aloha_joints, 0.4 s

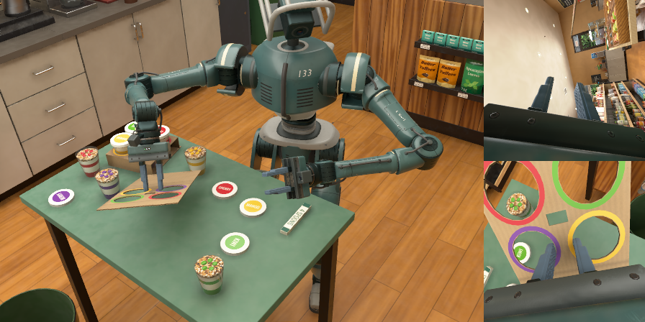R joints 89 55 -76 94 -98 71 20, 588 -262 220, 49 21 -84, 34 -94 -4, 30. L joints 61 48 -78 114 124 34 -1, 553 66 269, 78 -56 29, 51 27 -82, 35. Torso joints 394. Base. Camera 1491 359 1048, -76 -29 -58, -32 95 -6
[1.059, 0.830, -1.365, 1.992, 2.167, 0.598, -0.023, 0.32, 1.545, 0.963, -1.329, 1.633, -1.718, 1.243, 0.343, 0.28, 0.394, 0.000, 0.000, 0.000]

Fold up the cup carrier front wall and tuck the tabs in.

[1.166, 0.547, -1.399, 1.780, 2.332, 0.635, -0.173, 0.32, 1.498, 0.916, -1.362, 1.664, -1.772, 1.052, 0.264, 0.22, 0.394, 0.000, 0.000, 0.000]
